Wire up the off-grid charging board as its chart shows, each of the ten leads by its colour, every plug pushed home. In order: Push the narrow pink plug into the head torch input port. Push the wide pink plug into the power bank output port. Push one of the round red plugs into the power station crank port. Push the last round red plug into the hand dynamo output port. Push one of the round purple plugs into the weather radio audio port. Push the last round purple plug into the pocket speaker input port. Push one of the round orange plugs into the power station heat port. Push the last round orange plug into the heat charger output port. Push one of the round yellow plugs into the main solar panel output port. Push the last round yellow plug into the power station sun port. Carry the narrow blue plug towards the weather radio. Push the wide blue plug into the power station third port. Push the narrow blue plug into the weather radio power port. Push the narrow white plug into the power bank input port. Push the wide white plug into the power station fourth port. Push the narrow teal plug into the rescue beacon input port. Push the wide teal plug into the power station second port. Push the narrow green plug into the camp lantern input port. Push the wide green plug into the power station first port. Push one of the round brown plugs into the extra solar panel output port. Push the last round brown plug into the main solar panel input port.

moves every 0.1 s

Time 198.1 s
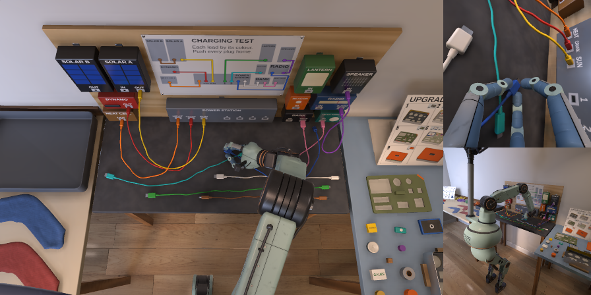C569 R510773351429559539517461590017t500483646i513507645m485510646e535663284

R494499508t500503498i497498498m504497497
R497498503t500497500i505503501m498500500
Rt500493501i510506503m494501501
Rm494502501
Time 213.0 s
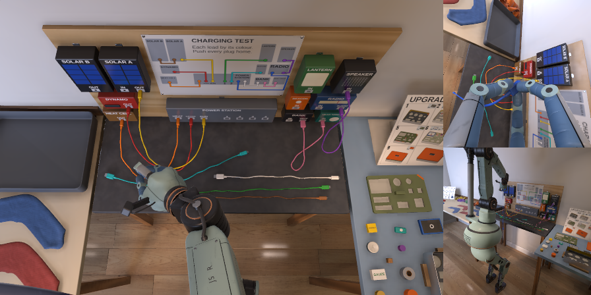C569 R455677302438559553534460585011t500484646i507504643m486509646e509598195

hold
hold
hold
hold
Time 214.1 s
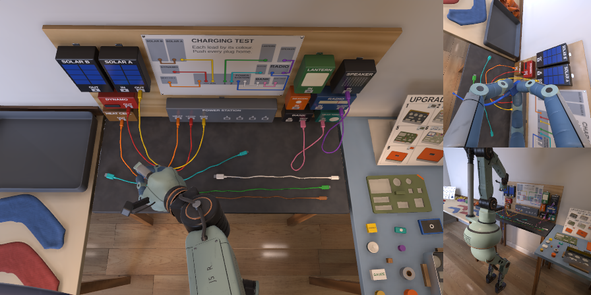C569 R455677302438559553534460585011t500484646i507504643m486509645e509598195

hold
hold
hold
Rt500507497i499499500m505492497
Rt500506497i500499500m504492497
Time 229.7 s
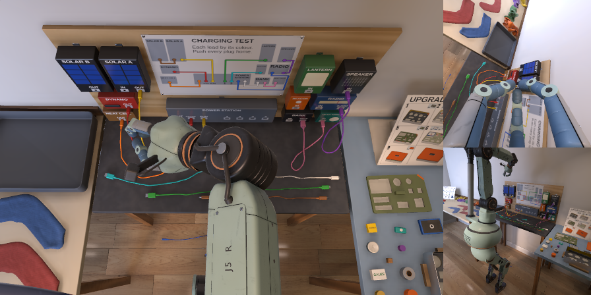C569 R463634308429559539516460590008t500488646i510506646m490506647e505598196

hold
hold
hold
hold
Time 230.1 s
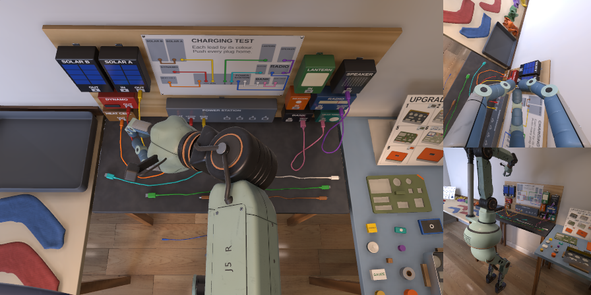C569 R463634308429559539516460590008t500488646i510506646m490506647e505598196

hold
hold
hold
hold
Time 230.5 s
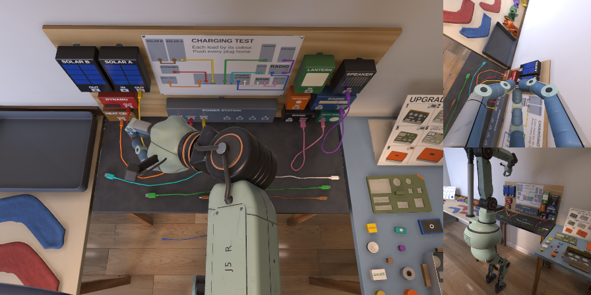C569 R463634308429559539516460590008t500488646i510506646m490506647e505598196

hold
hold
hold
hold
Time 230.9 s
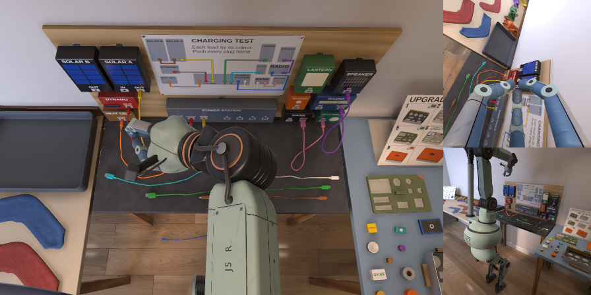C569 R463634308429559539516460590008t500488646i510506646m490506647e505598196

hold
hold
hold
hold
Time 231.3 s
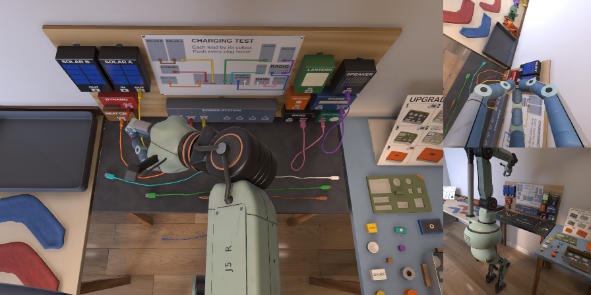C569 R463634308429559539516460590008t500488646i510506646m490506647e505598196

hold
hold
hold
hold
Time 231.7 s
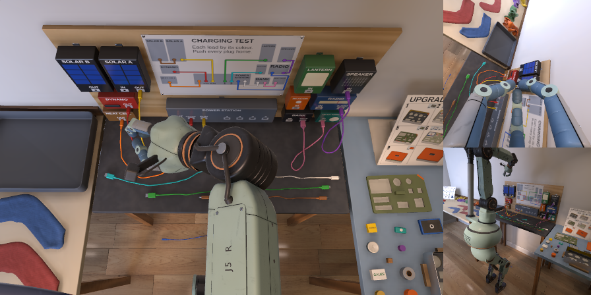C569 R463634308429559539516460590008t500488646i510506646m490506647e505598196

hold
hold
hold
hold
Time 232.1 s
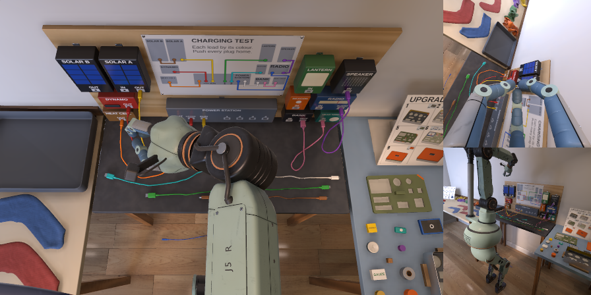C569 R463634308429559539516460590008t500488646i510506646m490506647e505598196

hold
hold
hold
hold
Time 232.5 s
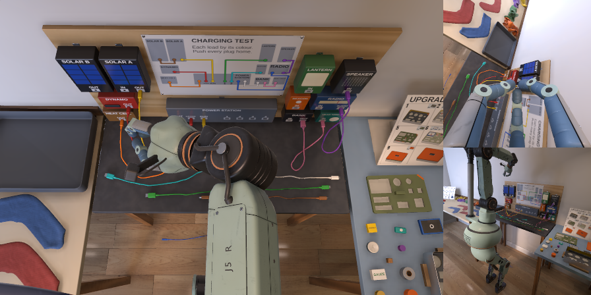C569 R463634308429559539516460590008t500488646i510506646m490506647e505598196

hold
hold
hold
hold
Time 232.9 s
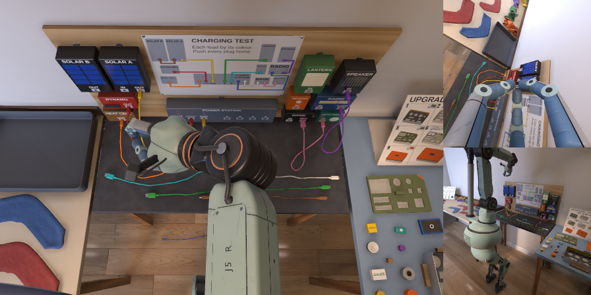C569 R463634308429559539516460590008t500488646i510506646m490506647e505598196

hold
hold
hold
hold
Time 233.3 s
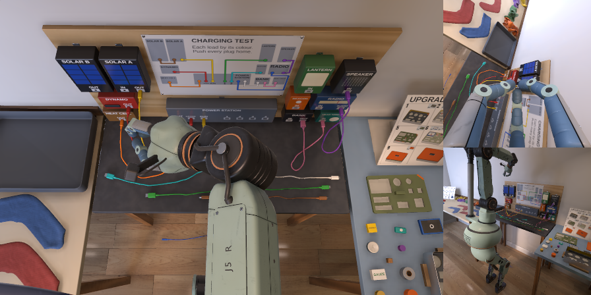C569 R463634308429559539516460590008t500488646i510506646m490506647e505598196

hold
hold
hold
hold
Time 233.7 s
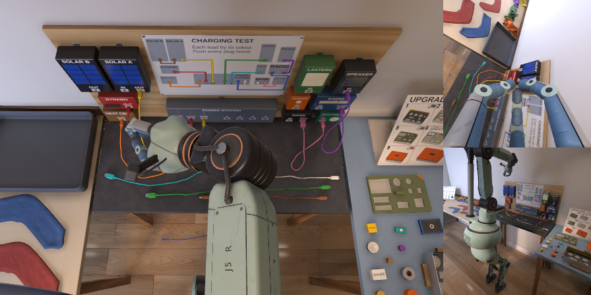C569 R463634308429559539516460590008t500488646i510506646m490506647e505598196

hold
hold
hold
hold
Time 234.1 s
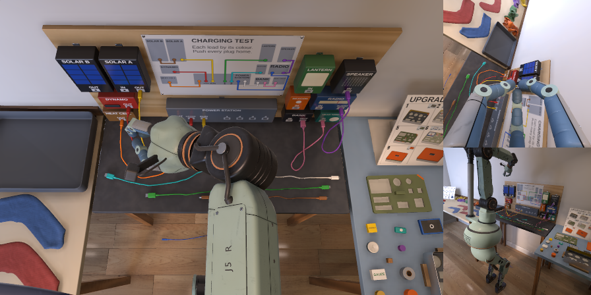C569 R463634308429559539516460590008t500488646i510506646m490506647e505598196

hold
hold
hold
hold
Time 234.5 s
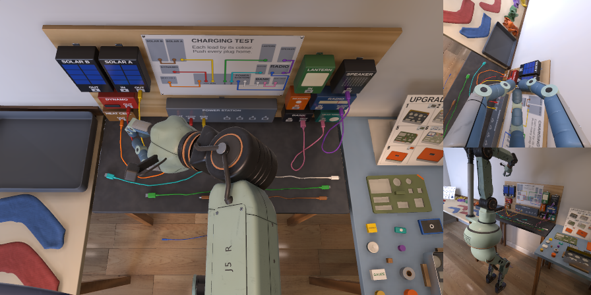C569 R463634308429559539516460590008t500488646i510506646m490506647e505598196

hold
hold
hold
hold
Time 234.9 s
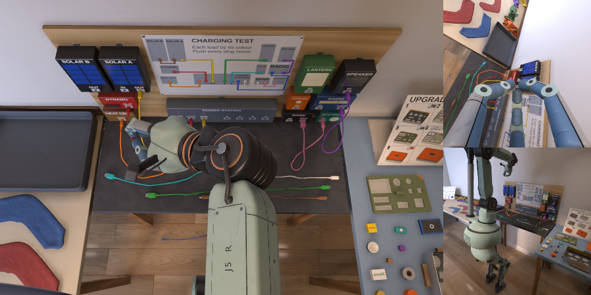C569 R463634308429559539516460590008t500488646i510506646m490506647e505598196

hold
hold
hold
hold
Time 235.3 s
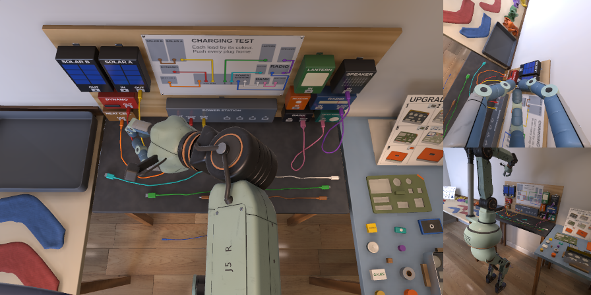C569 R463634308429559539516460590008t500488646i510506646m490506647e505598196

hold
hold
hold
hold
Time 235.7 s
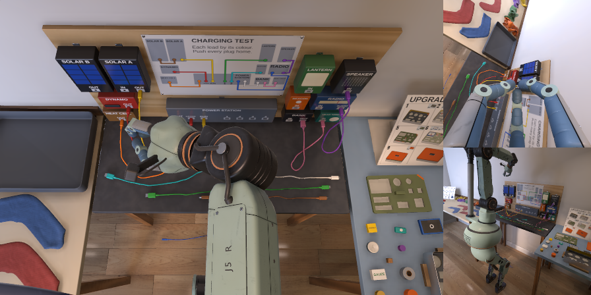C569 R463634308429559539516460590008t500488646i510506646m490506647e505598196

hold
hold
hold
hold
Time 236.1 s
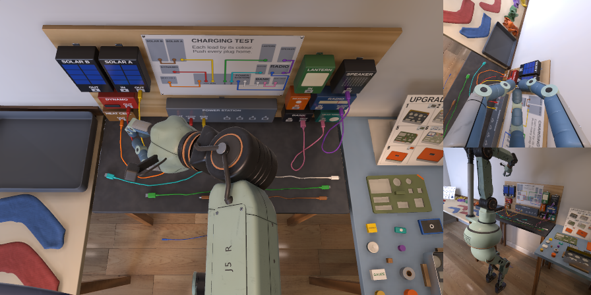C569 R463634308429559539516460590008t500488646i510506646m490506647e505598196

hold
hold
hold
hold
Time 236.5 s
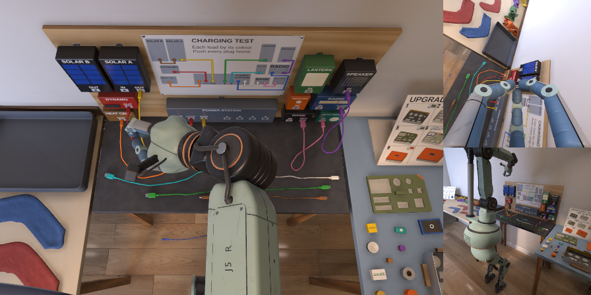C569 R463634308429559539516460590008t500488646i510506646m490506647e505598196

B496504500
B488511500
B481518500
B475524500
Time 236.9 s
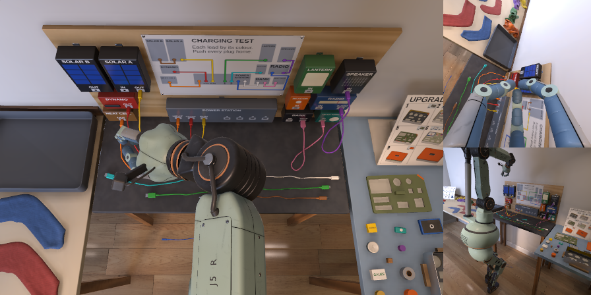C569 R457634303429559539516460590008t500488646i510506646m490506647e500598192

B470529499
B467532499
B465534500
B466533500
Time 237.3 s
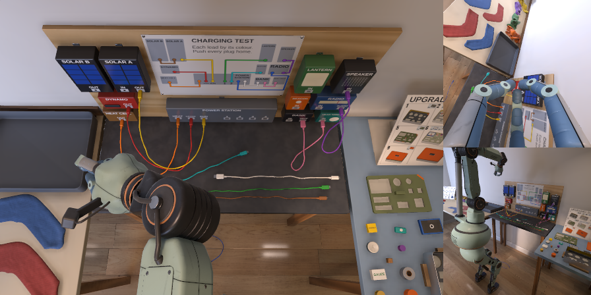C569 R442634289429559539516460590008t500488646i510506646m490506647e485598180

B468530500
B473526499
B479520499
B485514500
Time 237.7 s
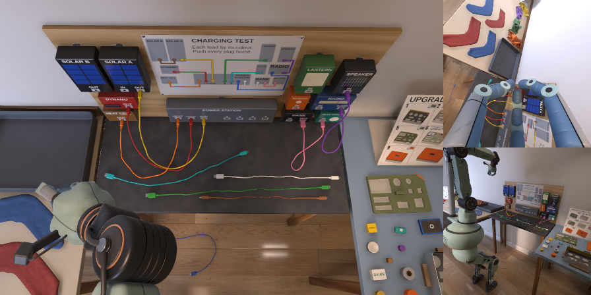C569 R430634279429559539517460590008t500488646i510506646m490506647e473598169

B492507500
hold
hold
hold
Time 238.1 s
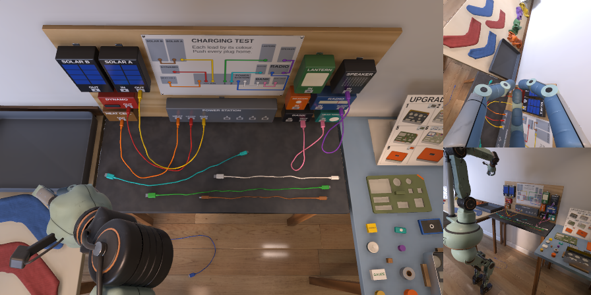C569 R430634279429559539517460590008t500488646i510506646m490506647e471598167

hold
hold
hold
hold
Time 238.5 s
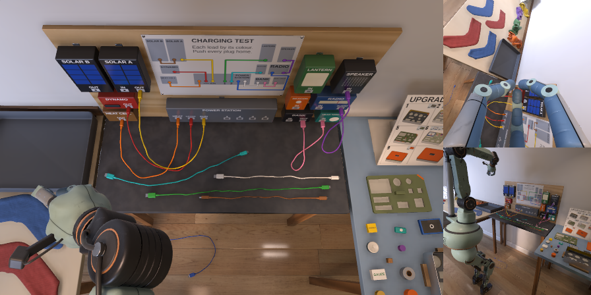C569 R429634279429559539517460590008t500488646i510506646m490506647e471598167

hold
hold
hold
hold
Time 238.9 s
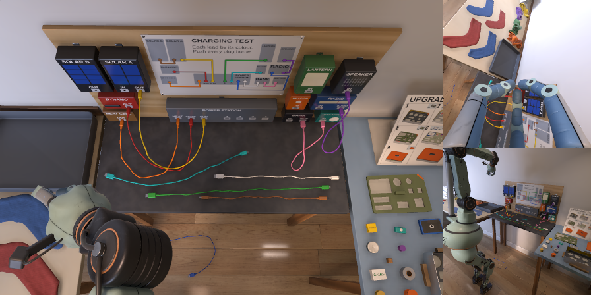C569 R429634279429559539517460590008t500488646i510506646m490506647e471598167

hold
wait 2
R500497505504500501500t500495500i505503500m496503500
R500493511508501501500t500483500i515509500m485508500
R500489517512502501500t500479500i518511500m482510500
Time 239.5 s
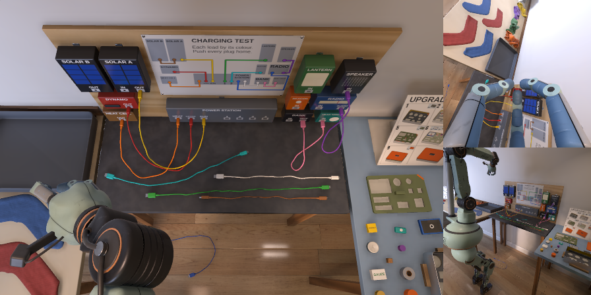C569 R429633281429556543517455588019t500482647i515508646m485509647e471598167

R501486522516503502500
R504485524518504502500m492505500
R506485525517505501500
R508485524517506500500
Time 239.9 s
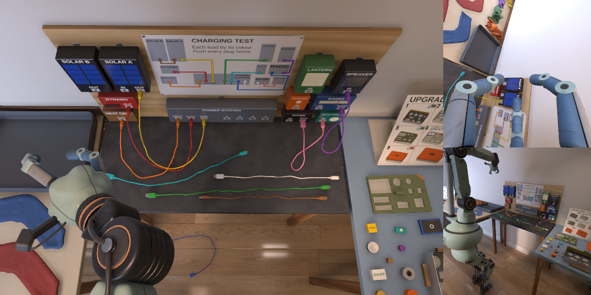C569 R431626292430542558522436573051t500466647i529517646m471517647e471598168

R511486524517507499500
R514487523516509498500
R516488523515510497500
R519489522514511496500
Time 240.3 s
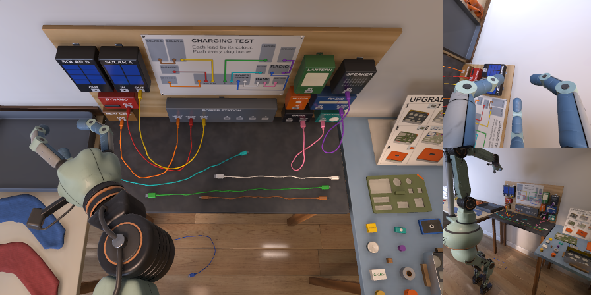C569 R437620303439528574527419553051t500466646i529517646m471517647e470598169

R522491521513512495500
R525493520512513494500
R527495518510514493500
R530498517508514492500
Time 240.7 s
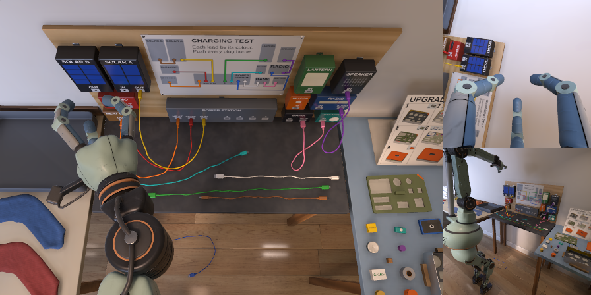C569 R448616312456519588527409533051t500466647i529517646m471517647e470598170

R531500515507515492500
R533504513505515491500
R533506510502515490500
R534510507500516490500
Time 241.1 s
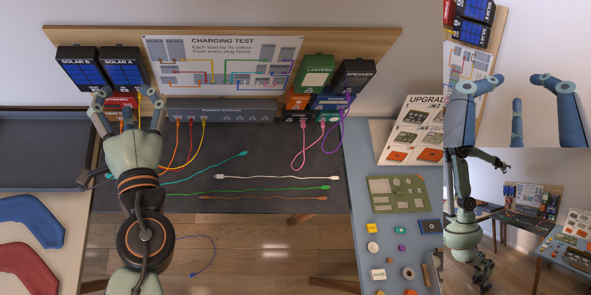C569 R463617318479517596520404521051t500466646i529517646m471517647e470598171

R533513504498515490500
R533516502496515489500
R531518500494514490500
R530522497492513490500
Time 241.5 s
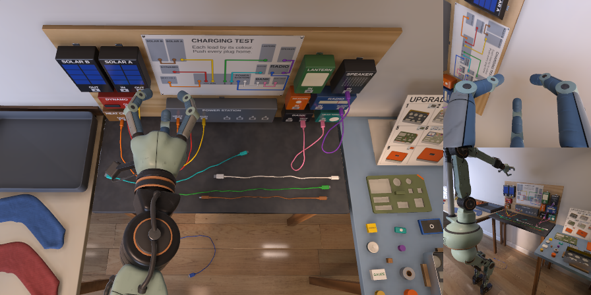C569 R476623319500522598510403522051t500466647i529517646m471517647e470598172

R528523494490511490500
R526526491488510491500
R523528488486509492500
R520528487485508492500
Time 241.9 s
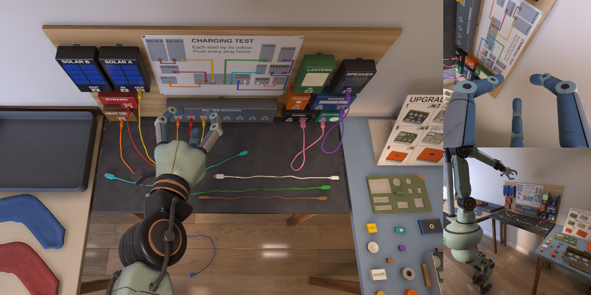C569 R490636315521538590500408538051t500466647i529517646m471517647e470598173

R518529485484506492500
R514529483484505494500
R512530481483504495500
R509529480482502495500
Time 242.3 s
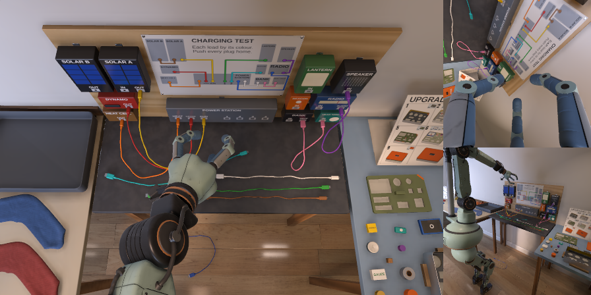C569 R497649307532555577495420559051t500466646i529517646m471517647e470598173

R506529479482501496500
R503528478482500498500
R501527477482499499500
R498525477482497500500
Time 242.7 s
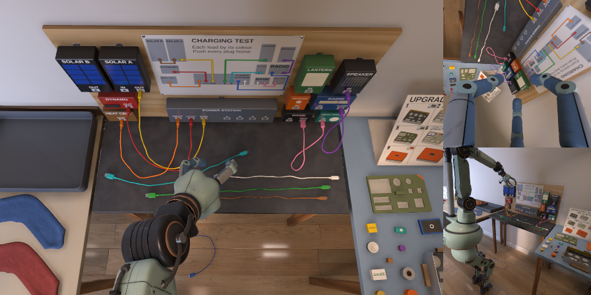C569 R499662297534572560492439578051t500466646i529517646m471517647e470598174

R496524477482496500500
R494523476482495501500
R492522475483495502500
R490521475483494504500
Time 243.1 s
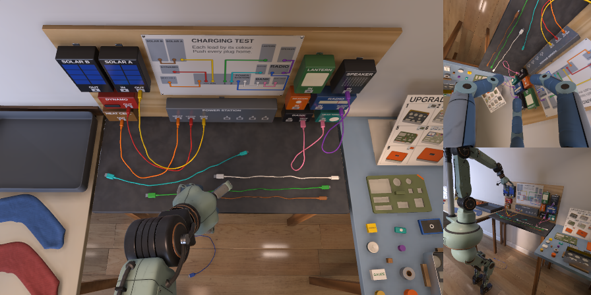C569 R497672287530584544487458590051t500466646i529517646m471517647e470598175

R488519475484493505500
R486517476484492505500
R485515476485492506500
R484513476485491507500
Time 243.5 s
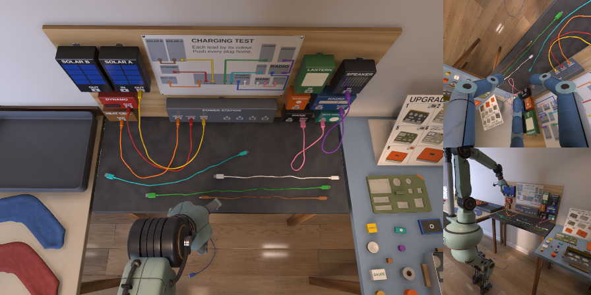C569 R490681274519595524478481596051t500466646i529517646m471517647e470598176

R484511476486491507500
R482509477487490508500
R482507479488490508500
R485505483490492507500
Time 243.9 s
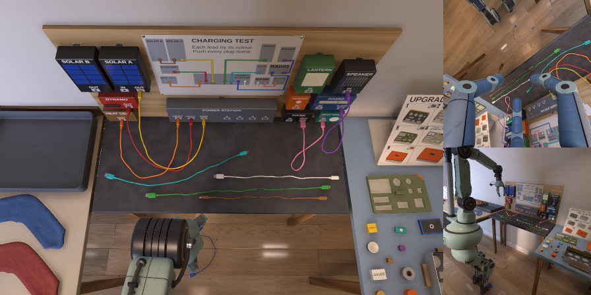C569 R483685264507599508467495594051t500466646i529517646m471517647e470598176

R490503488493495506500
R495502494496497504500
R498501498
hold
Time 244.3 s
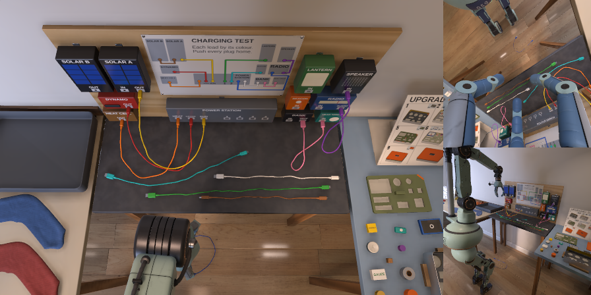C569 R479686260500600500460500592051t500466646i529517646m471517647e470598177

hold
hold
R501503500
R500508500e500508500
R500513499e500515499
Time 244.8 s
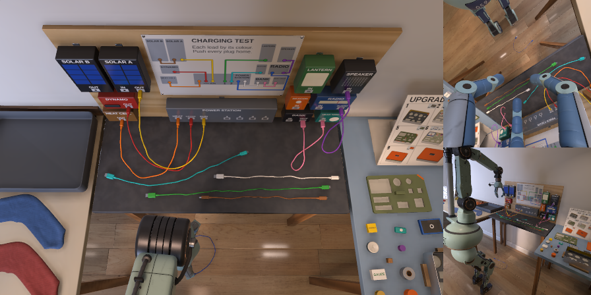C569 R479689260500600500460500592051t500466646i529517646m471517647e470599177

R500516498e500520499
R500519499e500520500
R500524501e500521502
R500525501e500521502
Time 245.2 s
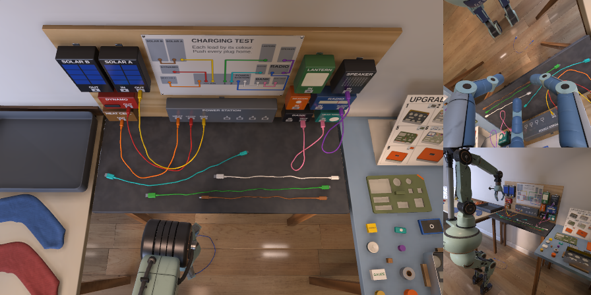C569 R479698260500600500460500592051t500466646i529517646m471517647e470607177

R500523500e500520501
R500518500e500519500
R500519501e500519501
R500521501e500519501
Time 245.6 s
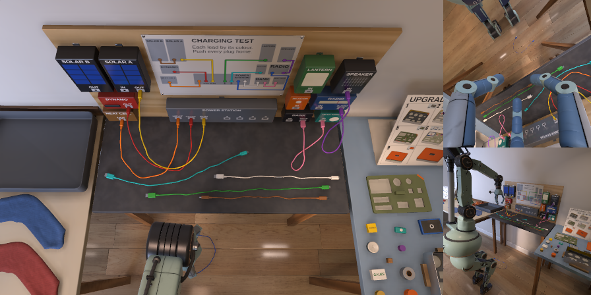C569 R479707260500600500460500592051t500466646i529517646m471517647e471616178

R500520501e500519501
R500520500e500519501
R500520500e500519501
R500519501e500519501
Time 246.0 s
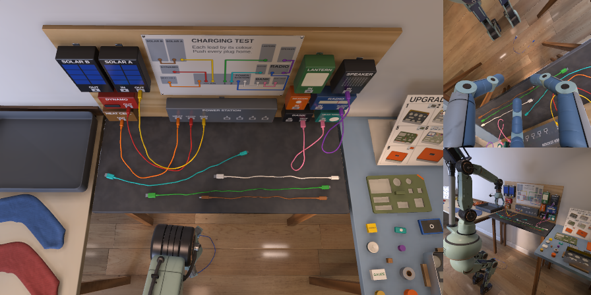C569 R479716260500600500460500592051t500466646i529517646m471517647e471624178

R500519501e500520501
R500520500e500521501
R500520500e500521500
R500520500e500521501
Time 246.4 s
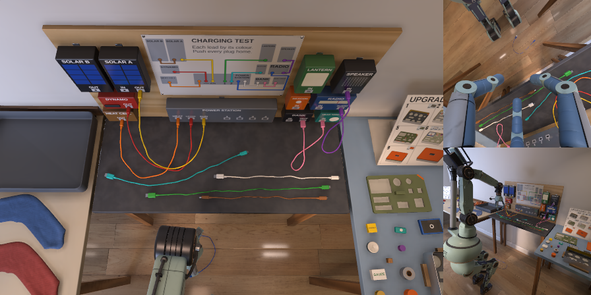C569 R479725260500600500460500592051t500466646i529517646m471517647e471633178

R500521500e500521501
R500519500e500521500
R500520500e500522500
R500521500e500523500
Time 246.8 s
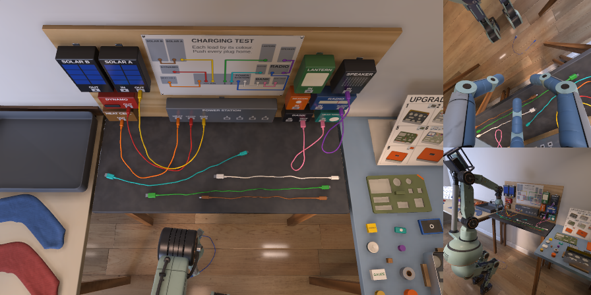C569 R479734260500600500460500592051t500466646i529517646m471517647e471643178

R500519500e500522500
R500518500e500521499
R500519500e500521499
R500517499e500521499
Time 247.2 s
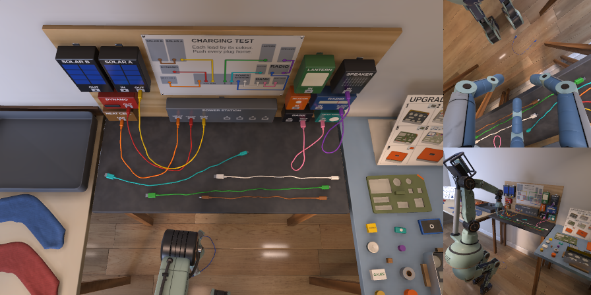C569 R479742260500600500460500592051t500466646i529517646m471517647e471652178

R500513499e500520498
R500510499e500514498
R500505500e500506499
hold
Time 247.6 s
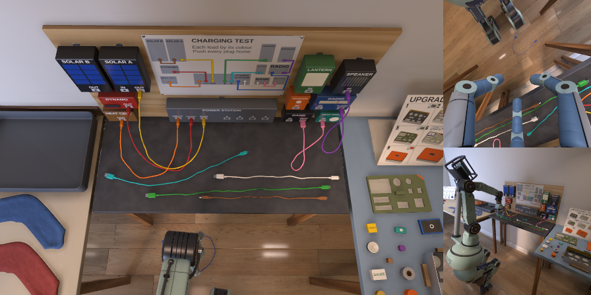C569 R479745260500600500460500592051t500466646i529517646m471517647e471658177

hold
B498501500
B490504500
B476510501
B461515501
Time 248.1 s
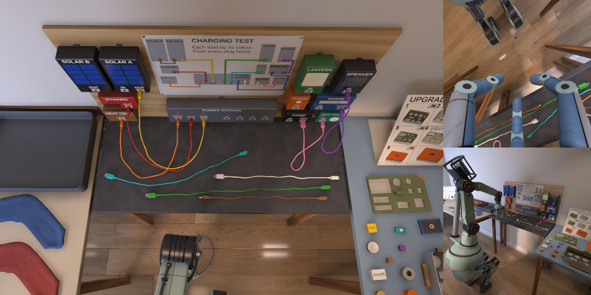C569 R477746256500600500460500592051t500466646i529517646m471517647e468658173

B452519501
B451520501
B455519501
B465514501
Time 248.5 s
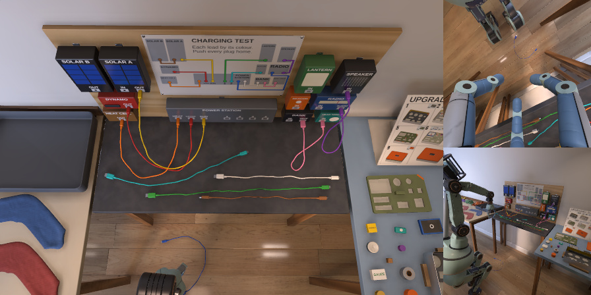C569 R467745238500600500460500592051t500466646i529517646m471517647e458658153

R501501501 B479508500
hold
hold
hold
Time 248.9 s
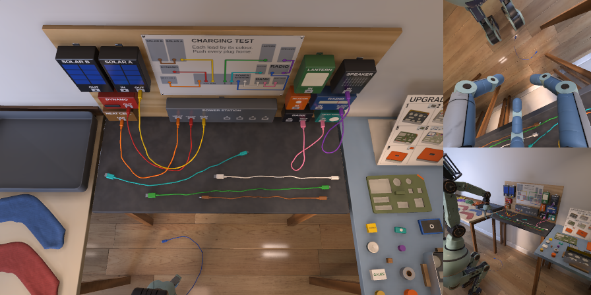C569 R463745231500600500460500592051t500466646i529517646m471517647e455658147

hold
hold
hold
R500511504500503500500
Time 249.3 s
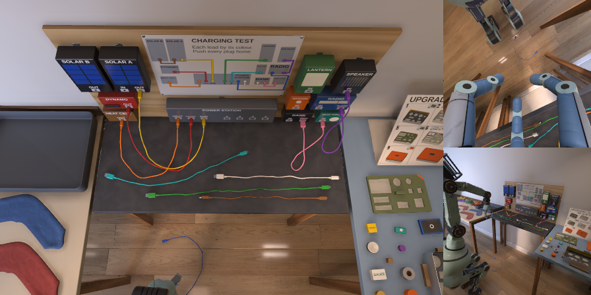C569 R463745231500600500460500592051t500466646i529517646m471517647e455658148

R501524509500507500500m501499500
R502536515500510500500t500504499i496497499m505497498
R502544518500513500500t500502500i499499500m501499500
R501550520501515500500t500505499i495497499m506497499
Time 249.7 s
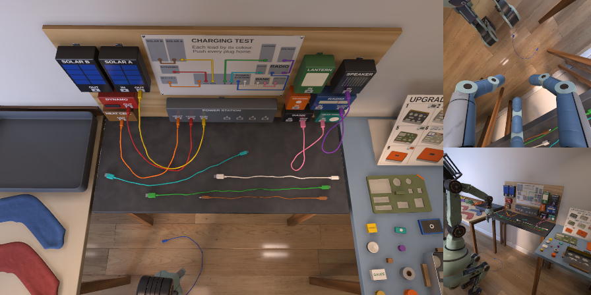C569 R464760237500600499474501596046t500468646i527515646m474515646e456659159

R501551520501515500500t500499501i501501501m499501501
R502551520501515500500t500504499i495497499m505497499
R502552519501515500500t500499501i501501501m499500501
R502553518501515500500t500503499i496498499m504497499
